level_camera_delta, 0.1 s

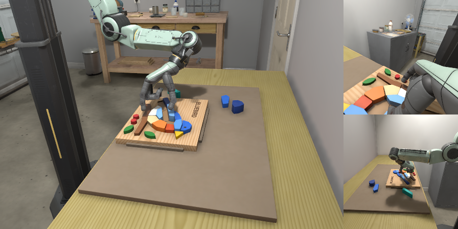R -66 426 873, -2 89 -46, -100 -2 0, 51, tips 23 11 147, 19 109 150, 8 53 89, -13 49 80. Base. Camera 509, -2 47 88, 100 4 0

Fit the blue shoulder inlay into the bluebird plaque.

R500500500500500500528t497477500i500516498m500500500r500500500 B500500500
